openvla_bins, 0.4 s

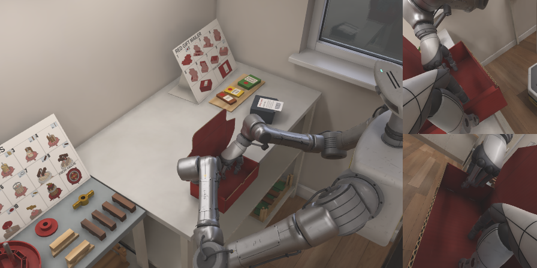R 119 166 1731, -2 77 64, -87 31 -40, 24, tips 14 23 134, 16 79 135, 7 47 80, -11 44 71. L 36 239 1601, -2 82 58, -59 46 -66, 0, tips 17 -39 133, 18 -59 133, 7 -49 67, -11 -47 60. Base. Camera 1257, 1 -77 -64

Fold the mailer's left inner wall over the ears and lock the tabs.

128 128 128 128 128 128 22 128 128 128 128 128 128 128 128 128 128 128 128 127 132 130 120 145 104 0 127 134 130 127 123 130 128 128 128 128 128 128 128 128 128
